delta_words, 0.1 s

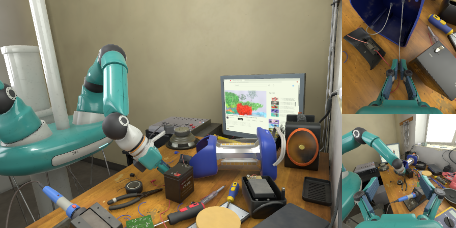R -363 77 416, 86 7 51, 51 6 -86, 96. L -19 332 596, 60 79 16, 25 0 -97, 6. Camera 1101, -2 23 97, 100 9 0

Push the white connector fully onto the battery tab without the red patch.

R right 0 L right 3 up 8 away 1 cw 3 tipleft 1 close 2
